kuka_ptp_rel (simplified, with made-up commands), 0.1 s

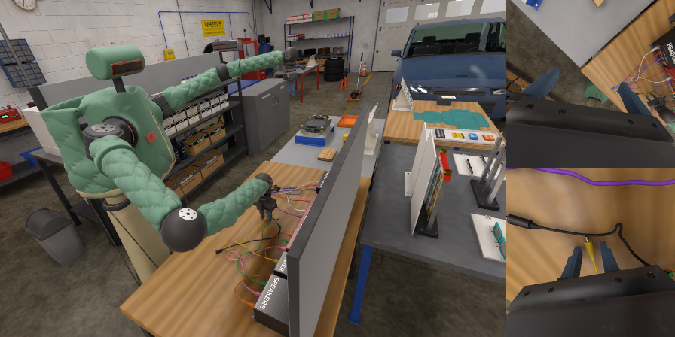R joints 73 43 -99 110 -110 75 -165, 670 -140 14, 0 0 -100, 83 -56 0, 33. L joints 110 58 -98 85 -81 99 -143, 838 494 468, -1 0 -100, 18 -98 0, 110. Torso joints 809. Base. Camera 755 -1054 814, -12 86 -49, 99 8 -10

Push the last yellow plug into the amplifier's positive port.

R: GRIP(0.4)
